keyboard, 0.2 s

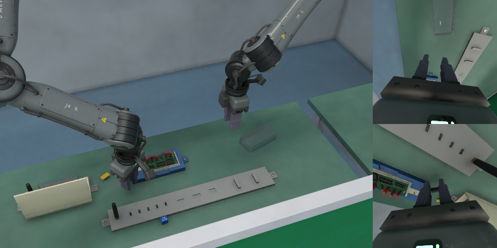R -177 923 696, -9 99 6, -55 0 -84, 22. L 132 848 871, -4 100 -2, 32 0 -95, 32. Base. Camera 969, -1 70 71, 100 1 0

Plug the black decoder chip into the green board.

R> d11 r17 w7 i4 e18 j4 x2 L> a34 r13 s23 k2 j6
